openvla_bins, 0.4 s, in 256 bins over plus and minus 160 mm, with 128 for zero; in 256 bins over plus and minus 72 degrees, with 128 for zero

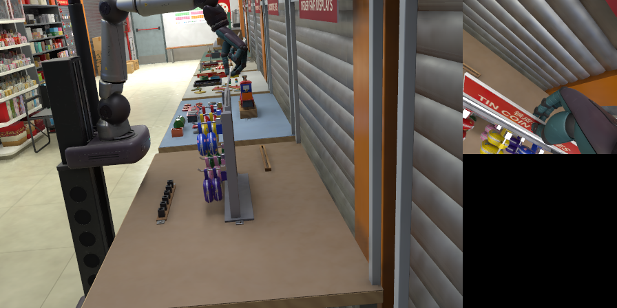R -3 -261 1461, -19 96 21, 98 19 0, 0, tips 16 39 124, 24 54 125, 7 55 125, -10 43 56, -22 41 51. Base. Camera 617, -9 -95 -30

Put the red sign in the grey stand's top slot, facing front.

132 133 129 128 128 128 0 128 128 128 128 128 128 128 128 128 128 128 128 128 128 128 128 128 128
